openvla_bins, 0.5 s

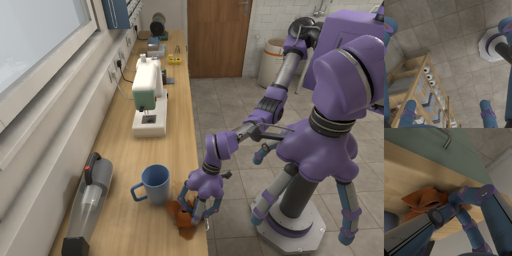R 11 302 783, -27 91 32, -11 30 -95, 0, tips 0 13 171, 15 0 172, 1 31 175, -17 -1 168. L 220 136 473, 1 77 64, -52 -54 66, 195, tips 0 110 179, 110 0 179, 0 -110 179, -110 0 179. Camera 748, -1 -77 -64

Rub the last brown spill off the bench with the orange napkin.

107 154 93 126 122 128 0 128 128 128 128 128 128 128 128 128 128 128 128 128 128 128 128 128 128 255 128 128 128 128 128 128 128 128 128 128 128 128
